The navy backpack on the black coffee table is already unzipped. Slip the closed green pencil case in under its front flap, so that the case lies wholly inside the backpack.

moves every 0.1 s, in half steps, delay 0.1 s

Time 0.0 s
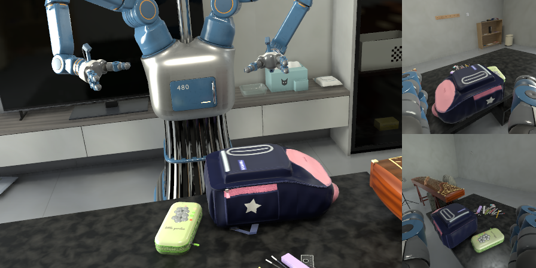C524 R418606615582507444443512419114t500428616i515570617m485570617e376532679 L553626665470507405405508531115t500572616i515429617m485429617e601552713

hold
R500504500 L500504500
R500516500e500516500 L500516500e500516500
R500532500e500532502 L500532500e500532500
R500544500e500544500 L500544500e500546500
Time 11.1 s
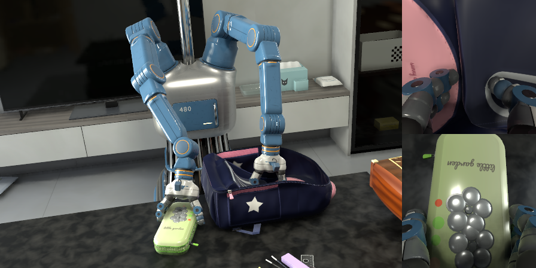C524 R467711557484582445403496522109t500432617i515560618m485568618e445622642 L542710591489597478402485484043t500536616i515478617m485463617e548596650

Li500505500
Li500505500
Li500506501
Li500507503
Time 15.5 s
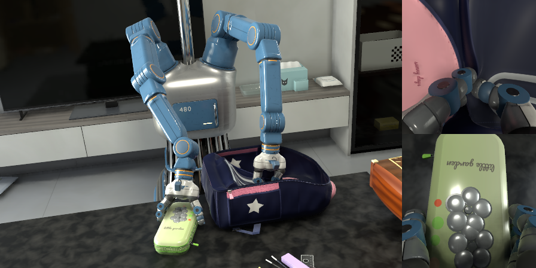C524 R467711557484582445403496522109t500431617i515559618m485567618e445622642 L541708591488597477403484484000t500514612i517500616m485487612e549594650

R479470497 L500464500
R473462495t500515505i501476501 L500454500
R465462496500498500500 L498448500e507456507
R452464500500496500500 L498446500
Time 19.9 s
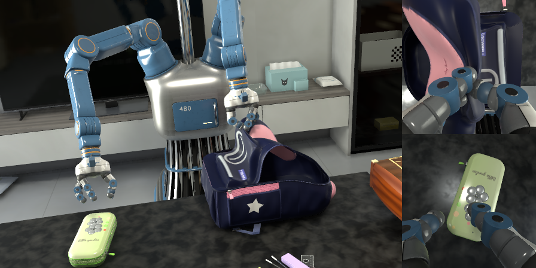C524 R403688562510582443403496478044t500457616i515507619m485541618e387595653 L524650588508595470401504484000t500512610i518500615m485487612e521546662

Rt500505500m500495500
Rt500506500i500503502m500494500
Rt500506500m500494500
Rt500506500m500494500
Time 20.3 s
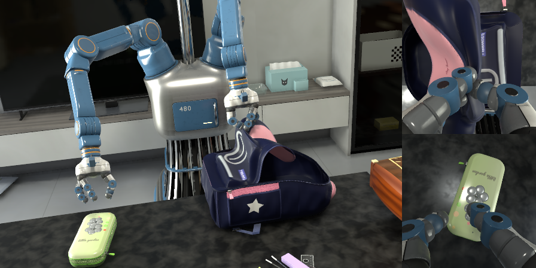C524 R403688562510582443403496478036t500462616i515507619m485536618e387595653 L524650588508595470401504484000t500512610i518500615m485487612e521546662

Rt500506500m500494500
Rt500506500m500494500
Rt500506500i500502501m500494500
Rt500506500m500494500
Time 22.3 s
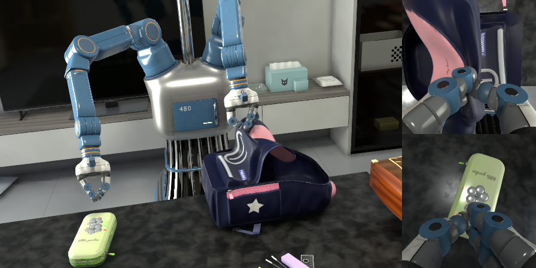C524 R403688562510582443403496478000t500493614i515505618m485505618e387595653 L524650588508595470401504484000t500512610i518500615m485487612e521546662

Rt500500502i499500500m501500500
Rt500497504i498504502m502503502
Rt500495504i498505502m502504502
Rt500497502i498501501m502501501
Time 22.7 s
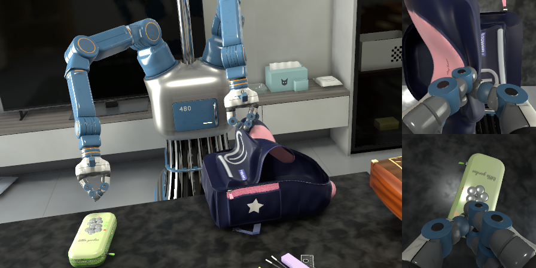C524 R403688562510582443403496478000t500496613i517503617m483504617e387595653 L524650588508595470401504484000t500512610i518500615m485487612e521546662

hold
Rt500499501
hold
Rt500500501i498499499m502499499
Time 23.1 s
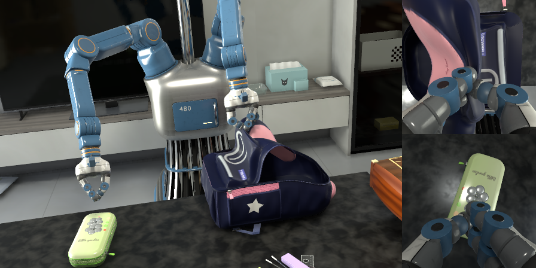C524 R403688562510582443403496478000t500494614i517505618m483505618e387595653 L524650588508595470401504484000t500512610i518500615m485487612e521546662

Rt500501500
Rt500500499
Rt500499500m502499500
hold
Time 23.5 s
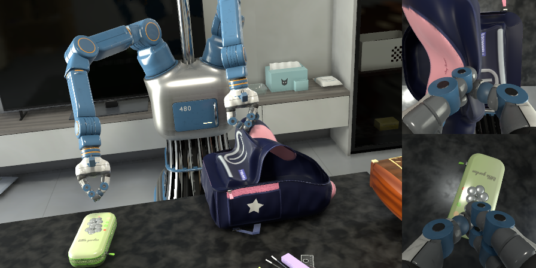C524 R403688562510582443403496478000t500495614i517505618m483505618e387595653 L524650588508595470401504484000t500512610i518500615m485487612e521546662

hold
hold
Ri498499500
hold
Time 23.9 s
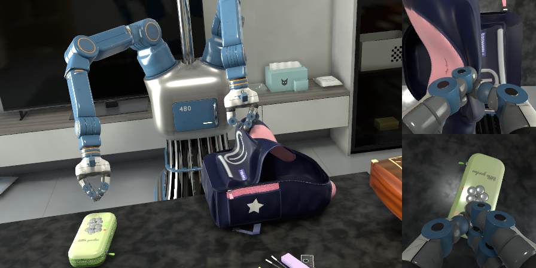C524 R403688562510582443403496478000t500494614i517505618m483505618e387595653 L524650588508595470401504484000t500512610i518500615m485487612e521546662

hold
Rm501500500
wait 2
Rt500498502i499501501m502501501
hold
Rt500498501
Rt500500499i499500500m501499500
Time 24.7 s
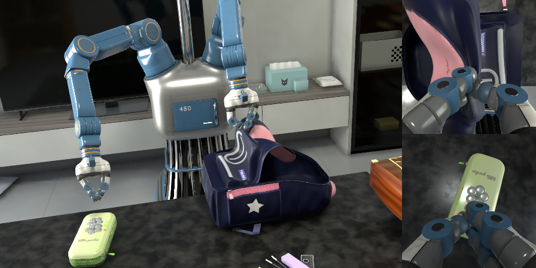C524 R403688562510582443403496478000t500493616i517505618m484506618e387595653 L524650588508595470401504484000t500512610i518500615m485487612e521546662

Rt500500499
Ri499500500
Rt500499501i499501500m501501500
hold
hold
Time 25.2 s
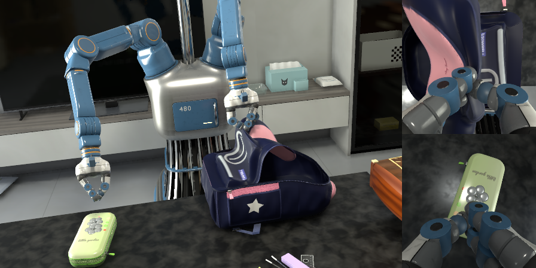C524 R403688562510582443403496478000t500492615i517504618m484504618e387595653 L524650588508595470401504484000t500512610i518500615m485487612e521546662

hold
hold
hold
hold
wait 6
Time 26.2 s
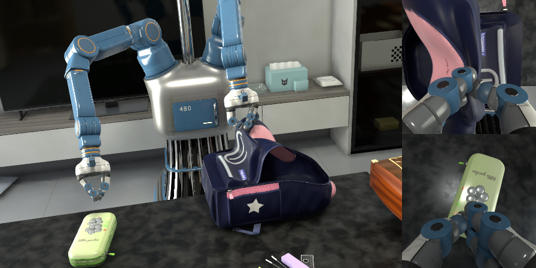C524 R403688562510582443403496478000t500492616i517504617m484504618e387595653 L524650588508595470401504484000t500512610i518500615m485487612e521546662

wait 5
Rt500496502i499507503m501506503
Rt500470508i499531508m501531508
Rt500441502i499559503m501559503
Rt500425484i499579486m501577485
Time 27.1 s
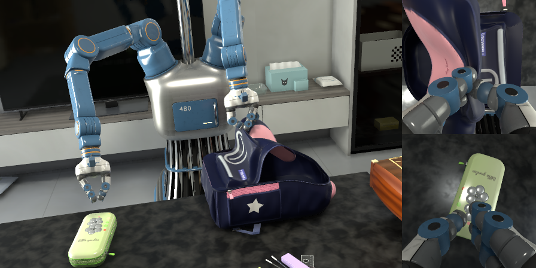C524 R403688562510582443403496478015t500479621i516515622m484518623e387595653 L524650588508595470401504484000t500512610i518500615m485487612e521546662

Rt500444481i499567478m500561481
Rt500467482
Ri500522484
Rt500491492
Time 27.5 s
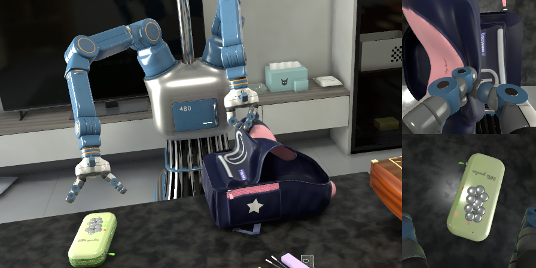C524 R403688562510582443403496478114t500415607i515583610m485583610e387595653 L524650588508595470401504484000t500512610i518500615m485487612e521546662

Ri500506495m500506494
Ri500504496m500505495
hold
hold
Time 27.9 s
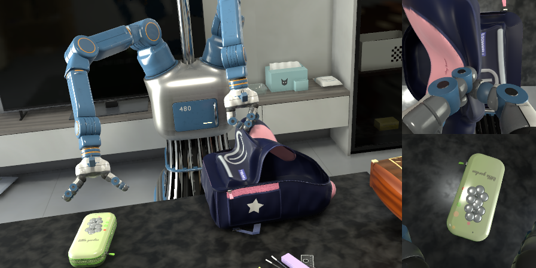C524 R403688562510582443403496478114t500409601i515590604m485588606e387595653 L524650588508595470401504484000t500512610i518500615m485487612e521546662

R497506492500506498500t500505505i500496503m500498501 L488494500
R496512484498512498500t500511510i500490508m500492506 L473488497498500500500
R497518478498514498500t500511510i500489508m500491507 L461486495
R497518474498516498500t500505504i500495504m500494504 L457484496498500500500
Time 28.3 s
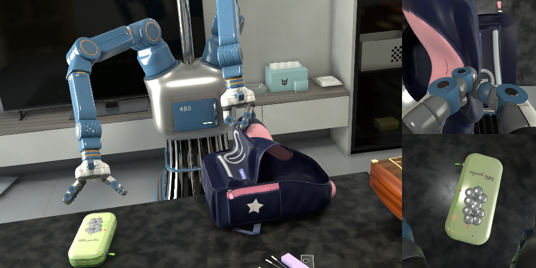C524 R402690560507581442401497483114t500415606i515585608m485584610e389596651 L520648588508595470401503484000t500512610i518500615m485487612e520546663

R495522474498518498500t500504503i500495503m500497501 L455482496
R492522473498520498500i500496503m500499500 L455482496498500498500
R494522472497518496500 L455482494
R495522476498516498500 L453482494496502501500
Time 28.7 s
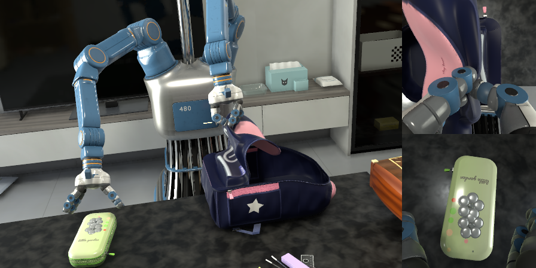C524 R401695554501580441400499497114t500420610i515579612m485576615e395603648 L511645586509594469401504484000t500512610i518500615m485487612e513545664

R496522484498512500500 L453484496
R499522490 L455488496498500500500
R497526496m500503497 L451496492
R500528498 L447506493498500500500
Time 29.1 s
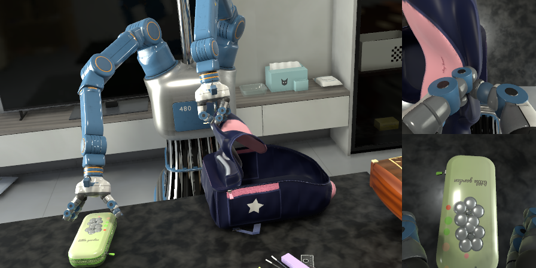C524 R400700551497580440400500504114t500420611i515578613m485575616e400611647 L500642585509594467401503484000t500512610i518500615m485487612e507545665

R500526498 L447510493
R500524498 L445512493
R500524498 L444514491498500500500
R500526498 L444516491
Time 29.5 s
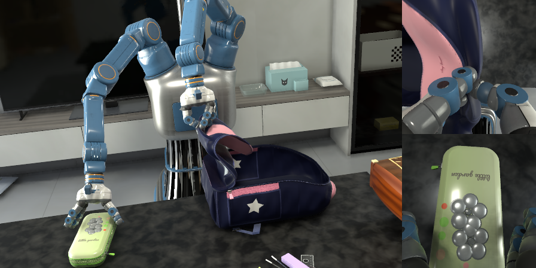C524 R400706550497580440400500504114t500420611i515578613m485575616e403619647 L488644583509594466401503484000t500512610i518500615m485487612e499549664

R500524498 L447522493498500500500
R500518500 L447530493496500503500
R502510500m500504497 L447540493
Rm500504496 L449546493498500502500
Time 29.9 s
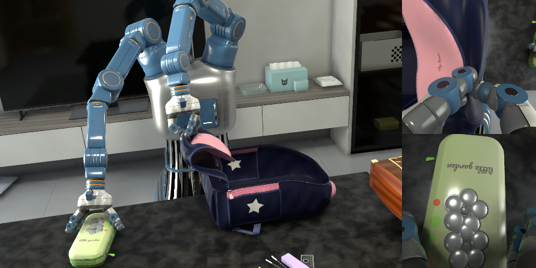C524 R400710550497580440400500504114t500420611i515578613m485575615e407626648 L476650581508593464401502484000t500512610i518501615m485487612e491556663

Rm500505495 L453548494497502504500
Rm500504496 L457550494
Rm500503497 L463552495497500504500
Rm500502498 L469556496497500504500
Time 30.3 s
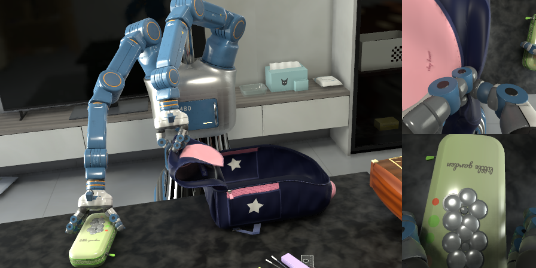C524 R401711550497580440400500504114t500420611i515578613m485577615e407627649 L466661580506593463401500484000t500512610i518501615m486487612e485566661

Rm500502498 L477550497497500504500
Rm500502498 L482538498497500504500
Rm500502498 L490520499
Rm500502498
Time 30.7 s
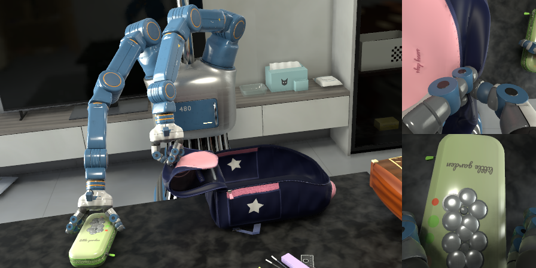C524 R400711550497580440400500504114t500420611i515578613m485576615e407627649 L461671579503592461401497484000t500512610i518501615m486487612e481575659

hold
hold
hold
Rm500503497
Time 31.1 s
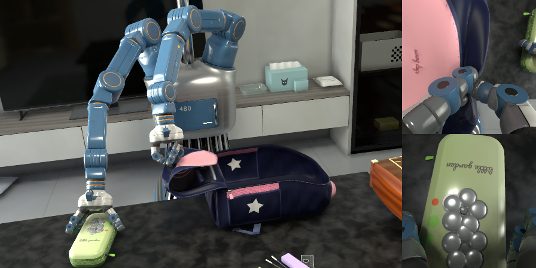C524 R400711550497580440400500504114t500420611i515578613m485575615e407627649 L461671579503592461401496484000t500512610i519501615m486487612e481576659

Rm500503497
Rm500504496
Rm500505495
Rm500505495
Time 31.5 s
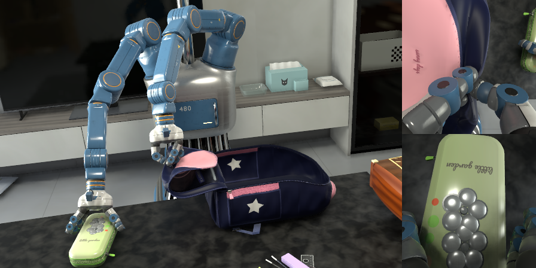C524 R400711550497580440400500504114t500420611i515578613m485575615e407627649 L461671579503592461401496484000t500512610i519501615m486487612e481576659

Rm500503497 Li498509493
Rm500502498 Lt500499500i498505496m499497502
Rm500501498 Lt500521509i496479509m499476509
Lt500555507i496448511m499449507
Rm500502498 Lt500571492i497421498m500431491
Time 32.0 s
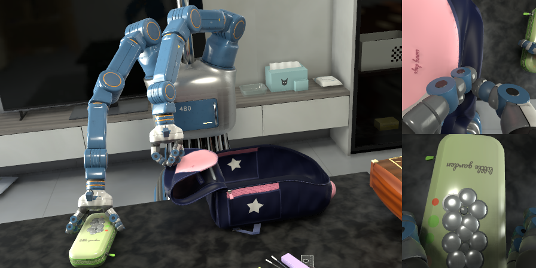C524 R400711550497580440400500504114t500420611i515578613m485576615e407627649 L461671579503592461401496484012t500520616i517495618m485477618e481576659

Lt500560483i499425484m500445487
hold
Rm500503497 Lm500484490
Rm500504496 Lt500508492m500490491
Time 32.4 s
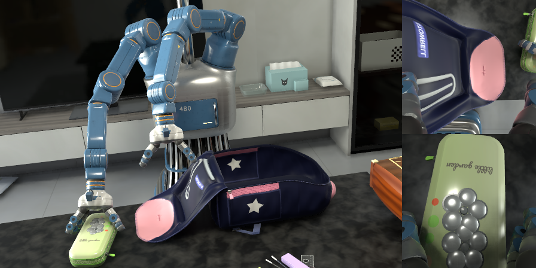C524 R400711550497580440400500504114t500420611i515578613m485575615e407627649 L461671579503592461401496484115t500585606i515420612m485417610e481576659

Rm500504496 Li500492493
Rm500503497 Lt500503497i500495495
Lm500496496
Rt500505503i500495503m500490502 L503492504i500498498
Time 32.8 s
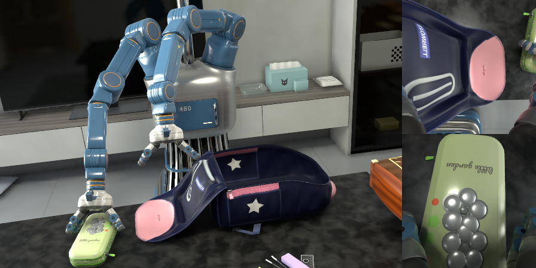C524 R401711550497580440400500504114t500420611i515578613m485576615e407627649 L461671579503592461401496484115t500588603i515411604m485412606e481576659

L509474507
Rt500501500i500495503 L516448512m500498498e513448510
Rt500498499i500495503m500496500 L523424519e522424517
Ri500494502m500496500 L533416524e525416525
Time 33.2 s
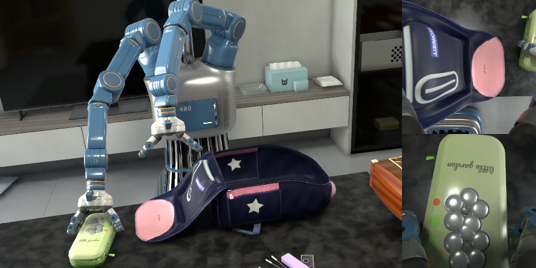C524 R400711550497580440400500504114t500423612i515573616m485566618e407627649 L464664581503592461401496484115t500591601i515409603m485410604e483570660

Ri500494501m500495500 L546422528500498498500e528420529
L562438530498494498500
Ri500495500m500496500 L581458534498490498500
Ri500495500m500496500 L595474536497488496500
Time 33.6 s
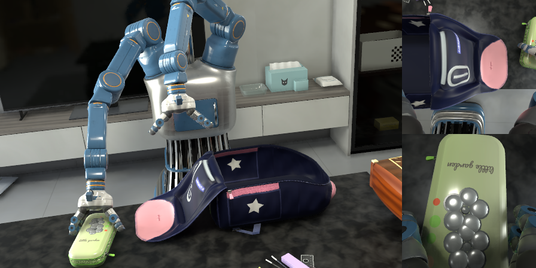C524 R401711550497580440400500504114t500421611i515567618m485561618e407627649 L476648587504591459402496481115t500591600i515409603m485409603e489552666

Rm500496500 L599482535497488496500
R499498504i500496500m500496500 L599482535496488497500
R496498515500496500500i500496500m500496500 L599482535496488497500
R493498525500492498500i500496500m500495500 L600482537497488496500
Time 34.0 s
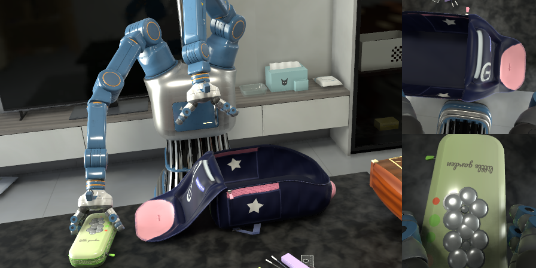C524 R400710550497580440400499504114t500421611i515561618m485557618e407626649 L497644595510590457404498473115t500591600i515409603m485409603e495541672

R491500536500492498500i500496500 L600484537497488496500
R491500541500490500500i500496500m500501500 L599484535496488497500
R490498544500488500500i500496500 L599482535496486497500
R491498541500488500500i500496500 L600482537497486496500
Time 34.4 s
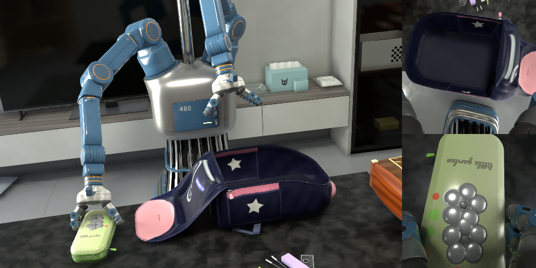C524 R398710558502580440400500496113t500421611i515557618m485555617e397618650 L519640603516588456407499464115t500591600i515409603m485409603e503534676

R494502543500488500500i500501500e500448488 L600482537497488496500
R494500543502490500500t500506504i500496501m500494501e519444479 L601482535496488499500
R487496542502490500500t500514507i500489501m500488501e516454484 L601484535496488499500
R489498538500490500500t500519509i500483500m500482500e503468496 L600484537497488496500
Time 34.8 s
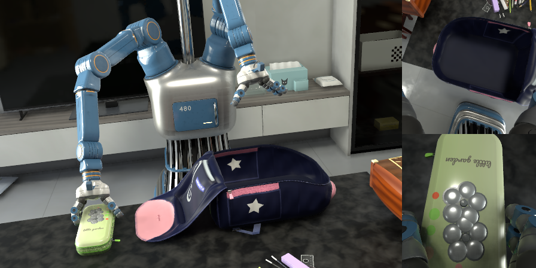C524 R396710567507580440401500488110t500422612i515556618m485555618e396607648 L542637611521587455411499455115t500591600i515409603m485409603e513529680

R492500533500492500500i500484500e494480501 L598482538497488496500
R495500523500494502500t500518507i500481499m500480499e494486503 L599482535496488497500
R495500511 L601482535496488497500
L599482535496488497500
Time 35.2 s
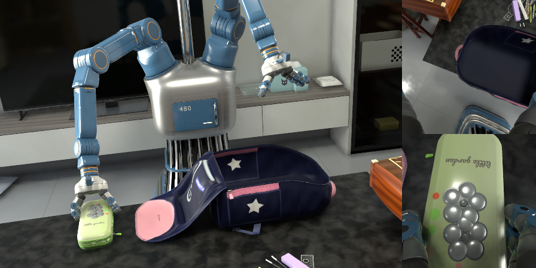C524 R395710573510580441401500483105t500426614i515554618m485554618e396602647 L564633619527585455415500448115t500591600i515409603m485409603e524526684

R500502500500500500500 L600484537496486497500
L597484536497486496500
L595484534497488496500
L585484531496490499500
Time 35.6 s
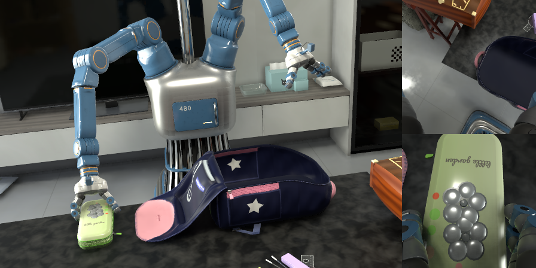C524 R395710574511580441401501483105t500426614i515554618m485554618e395602648 L585629627534583456420500440115t500591600i515409603m485409603e536524689

L566488524496492499500
L540492515
Rt500516506 L517496506500498498500
hold
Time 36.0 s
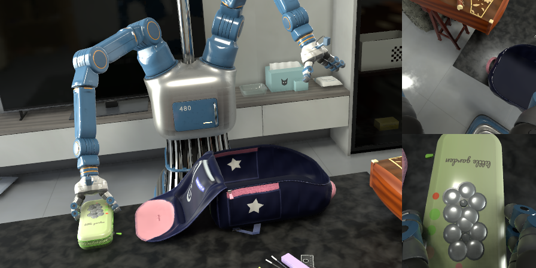C524 R395710574511580441401501483105t500426614i515554618m485554618e395602648 L598627632537582456423500436115t500591600i515409603m485409603e546524694

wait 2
Rt500508504i500490500m500489500
Rt500501500i500499500m500499500
Rt500499500i500501500m500501500
Rt500499500i500502500m500502500
Rt500499499i500502500m500502500
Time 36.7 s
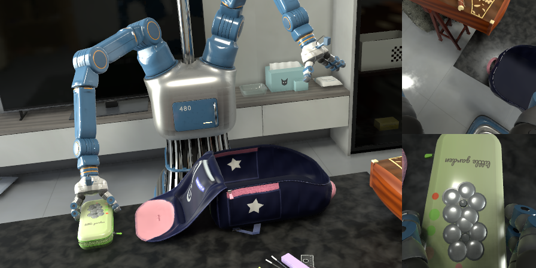C524 R395710574511580441401500483109t500424613i515556618m485555618e396602648 L598627632537582456423500436115t500591600i515409603m485409603e545524694

Rt500499499i500502500m500502500
Rt500495496i500512500m500513500
Rt500489492i500520496m500520496
Rt500491493
Rt500497498
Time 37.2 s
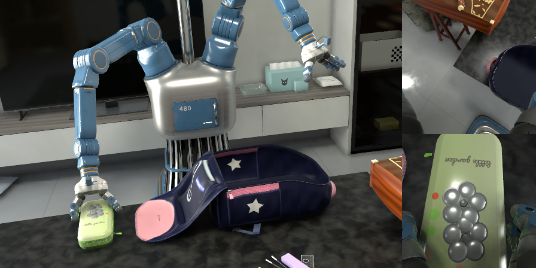C524 R395711574510580441401500483114t500419609i515567618m485567618e396602648 L598627632537582456423500436115t500591600i515409603m485409603e545524694

Rt500502502
Rt500505504
Rt500505504
Rt500505503
